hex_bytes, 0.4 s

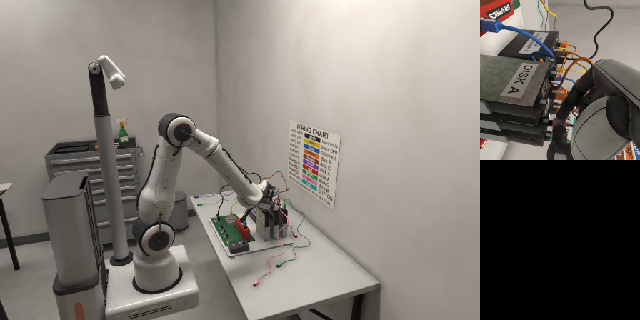R 170 630 1308, 75 56 35, -35 -11 93, 0, tips 23 50 154, 26 79 157, 9 64 89, -14 61 79, -31 59 72. Base. Camera 814, 0 29 96, 100 1 0

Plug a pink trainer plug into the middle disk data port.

7CB810800800800800FFF7F27AD8347EF84B8348008007F18038057F1800800800800800800
